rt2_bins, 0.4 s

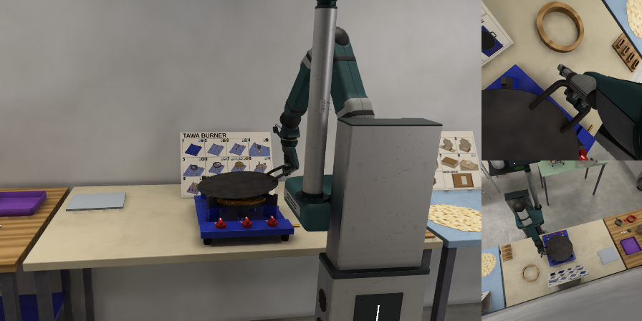R 455 143 978, -4 60 -80, 5 -80 -60, 0, tips 64 96 79, 23 47 57, 5 45 54. Base. Camera -1070 516 1464, 96 -14 -26, -14 -99 3

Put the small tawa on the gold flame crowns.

0 128 125 114 128 127 127 255 128 128 128 128 128 128 128 128 128 128 128 128
